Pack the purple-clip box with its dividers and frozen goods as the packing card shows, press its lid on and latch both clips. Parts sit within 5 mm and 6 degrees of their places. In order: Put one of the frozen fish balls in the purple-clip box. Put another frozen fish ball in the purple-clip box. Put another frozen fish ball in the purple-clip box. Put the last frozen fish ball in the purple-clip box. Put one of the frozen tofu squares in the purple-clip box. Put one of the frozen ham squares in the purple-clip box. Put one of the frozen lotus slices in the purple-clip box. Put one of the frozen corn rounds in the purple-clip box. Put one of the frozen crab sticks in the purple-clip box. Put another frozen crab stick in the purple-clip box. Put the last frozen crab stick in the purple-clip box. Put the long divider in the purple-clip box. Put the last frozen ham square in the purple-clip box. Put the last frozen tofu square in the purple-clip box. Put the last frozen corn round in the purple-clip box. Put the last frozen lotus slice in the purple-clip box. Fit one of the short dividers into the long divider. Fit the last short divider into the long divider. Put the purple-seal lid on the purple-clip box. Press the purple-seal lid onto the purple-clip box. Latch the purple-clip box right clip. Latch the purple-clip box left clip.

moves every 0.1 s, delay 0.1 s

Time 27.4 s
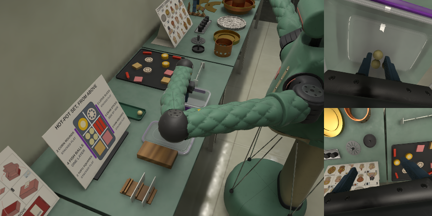C541 R554677686500600500474500403110e677646707 L528747547500600500593500462031e514673423

L494454496500505500500e503477497
L487463494500511500505
L481481492500515500500
L478497490500517500500
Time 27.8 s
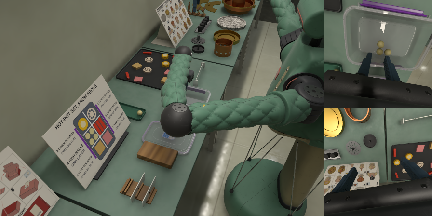C541 R554676686500600500474500403110e677646707 L524730545500600500588500452032e515663420

L477504490500519500500
L477504490500519500500
L478504491500518500500
L478504491500519500500e500505498
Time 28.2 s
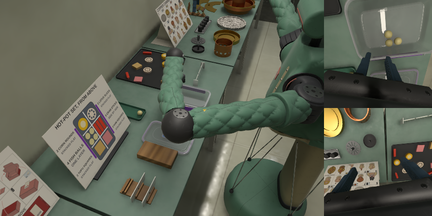C541 R554677686500600500474500403110e677646707 L514732541500600500571500429036e517666415

L478504491500519500500
L478503490500518500500
L478504490500518500500
L477504490501519501500
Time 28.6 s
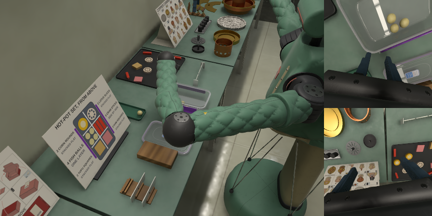C541 R554677686500600500474500403110e677646708 L504734538501600500548499412036e517667413

L478504490501519501500
L478504490500518500500
L478504491500518500500
L478504491500519501500
